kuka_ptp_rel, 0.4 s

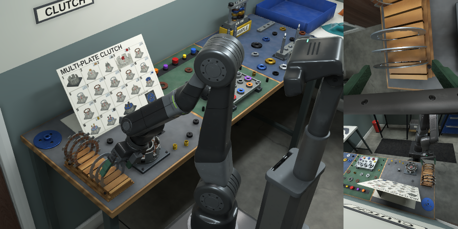R joints -21 12 120 32 24 -2, 387 119 948, 34 36 -87, 1 -92 -38, 110. Torso joints 434. Base. Camera -395 713 1945, 53 -58 -62, -73 -69 2

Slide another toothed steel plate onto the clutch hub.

PTP_REL {A1 -1.09, A2 3.76, A3 0.36, A4 5.08, A5 -3.83, A6 -4.64}
